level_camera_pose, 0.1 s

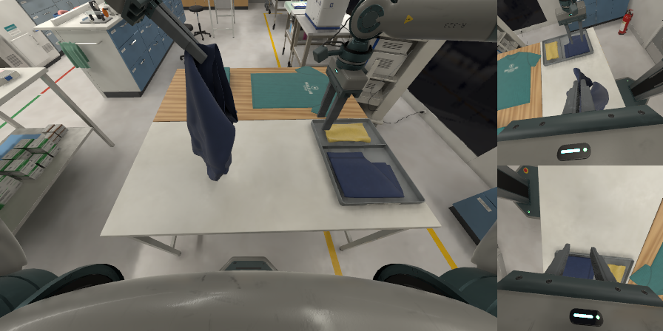R 244 352 430, 1 100 0, 0 0 100, 51. L -114 171 448, 67 74 -1, -7 4 -100, 5. Base. Head 0 54. Camera 1534, 0 82 58, 100 0 0
R561588357501600500500500600051 L471543362567574499493504400005 B500500500 E500500

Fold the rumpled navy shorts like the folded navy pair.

L472539363571571499499500400000
